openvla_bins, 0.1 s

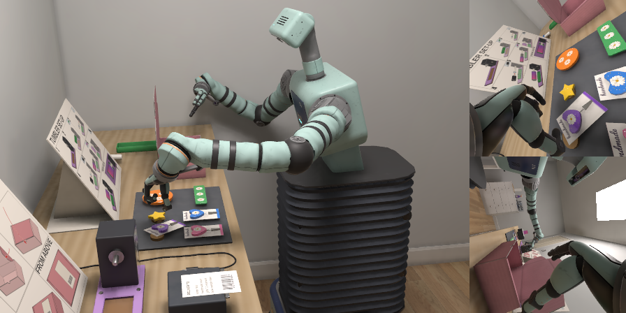R -152 -176 1997, -41 81 -41, 28 -32 -91, 81, tips 13 -10 103, 18 89 104, 3 90 105. L -201 133 1382, -2 96 28, 73 21 -65, 33, tips 13 -8 92, 13 -71 93, 5 -37 63. Base. Camera 690, -3 -93 -36

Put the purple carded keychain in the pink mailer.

128 128 128 128 128 128 255 128 128 128 128 128 128 128 128 128 128 128 128 128 128 128 105 128 128 128 128 128 128 128 128 128 128 128 128
